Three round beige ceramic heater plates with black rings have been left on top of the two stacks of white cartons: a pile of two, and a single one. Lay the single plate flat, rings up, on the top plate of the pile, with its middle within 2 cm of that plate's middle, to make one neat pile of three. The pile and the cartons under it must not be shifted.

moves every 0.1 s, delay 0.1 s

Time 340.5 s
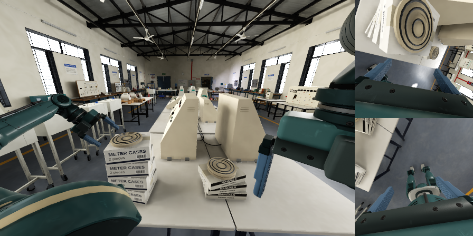C517 R543544274500600500569500427110e594501221 L419562376561574528574434516110e391540288

L483530524499485490500
L486534526499485490500
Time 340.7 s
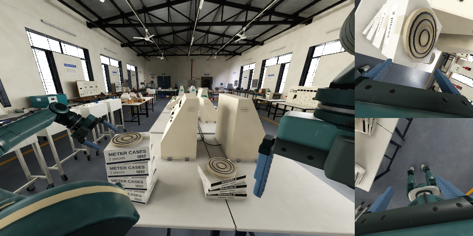C517 R543544274500600500569500427110e594501221 L414568380563570534566429524110e391543289

L489532524499487492500
L492526521499490493500
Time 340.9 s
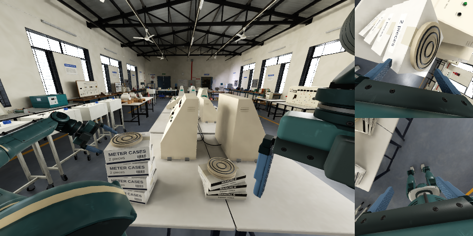C517 R543544274500600500569500427110e594501221 L411575386564565541557424531110e391547290

L496516513499494496500
L498507505
